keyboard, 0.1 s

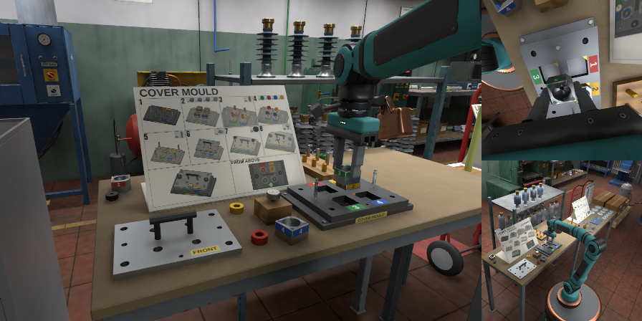R 243 218 648, 0 100 0, -40 0 92, 46. Base. Camera 315, 0 30 95, 100 -1 0

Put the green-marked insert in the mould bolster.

> a2 f8 s6 x10
